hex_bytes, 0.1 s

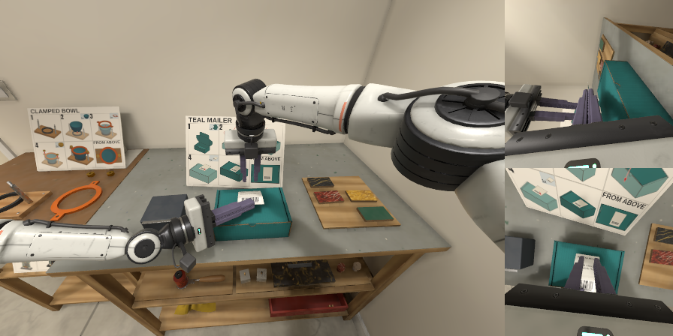R -8 345 430, -2 98 20, 100 0 7, 24. L -10 374 340, 84 11 54, 1 98 -22, 0. Base. Head 8 36. Camera 514, 0 59 81, 100 0 0

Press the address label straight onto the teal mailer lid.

800800800800800800D0080980180E800800800FF6800800800800800
